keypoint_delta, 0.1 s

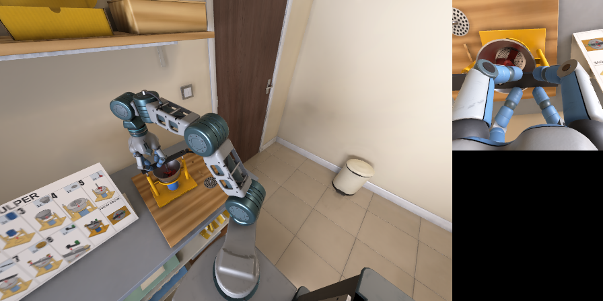R -314 471 453, 0 100 0, -99 0 15, 30, tips 0 -24 156, 25 0 156, 0 25 156, -26 0 156. Base. Camera 701, 0 66 75, 100 0 0

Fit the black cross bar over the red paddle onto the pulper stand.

R500502500485500502515500498t500506497i488500495m500488495r510500496
